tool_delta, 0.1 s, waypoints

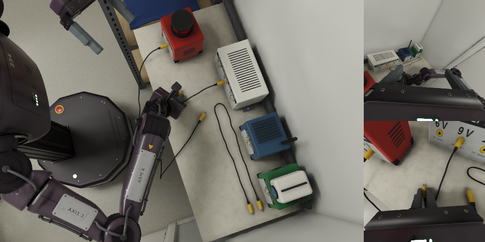R -12 1065 285, 34 80 49, 82 0 -58, 11. L -147 623 310, 68 42 -60, -46 -39 -80, 110. Camera 1082, 0 98 18, 100 0 0

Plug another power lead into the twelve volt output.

R518505479500500500489 L500500500
